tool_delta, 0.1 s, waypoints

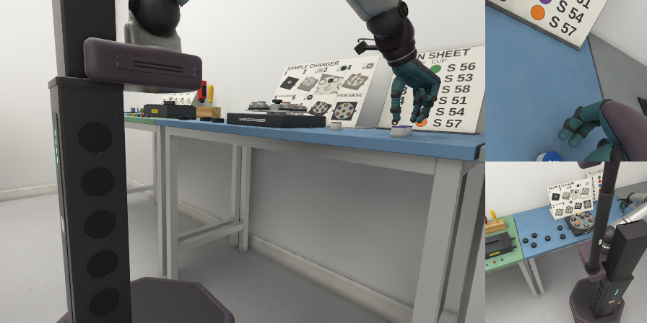R 402 -5 687, 0 100 0, 95 0 32, 48, tips 15 15 124, 24 78 125, 6 78 125, -10 40 66, -21 39 59. Base. Camera 861, 1 17 98, 100 -3 0

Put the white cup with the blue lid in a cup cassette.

R501498508500500500501t500499500i500500500m500500500r500500500l500500500 B500500500
